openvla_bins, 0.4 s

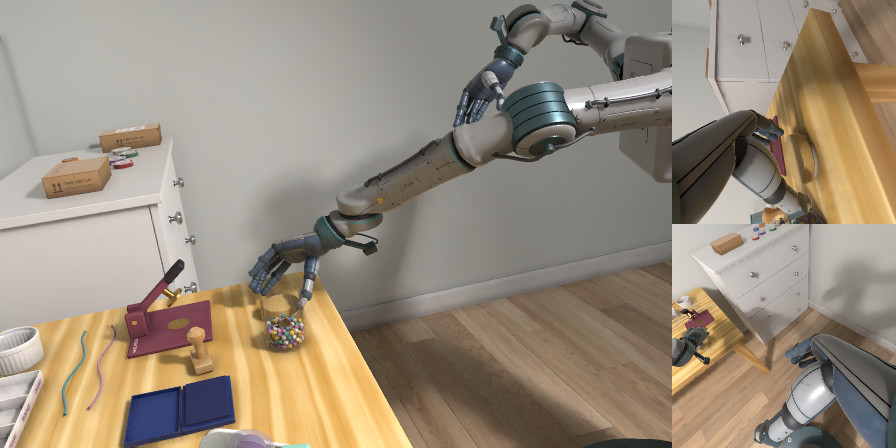R 308 -235 1217, -16 90 -40, -61 23 76, 93, tips 15 -10 122, 21 103 119, 4 105 123, -13 105 119, -28 101 98. L -102 133 1045, -38 89 -25, 75 14 -64, 91, tips 15 4 123, 21 -100 120, 4 -102 123, -12 -101 119, -28 -99 100. Camera 493, -11 -94 -33

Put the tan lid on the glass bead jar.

128 128 128 128 128 128 255 128 128 128 128 128 128 128 128 128 128 128 128 128 128 128 129 139 132 128 128 128 240 128 137 126 128 125 127 128 128 128 128 128 128 128 129 129
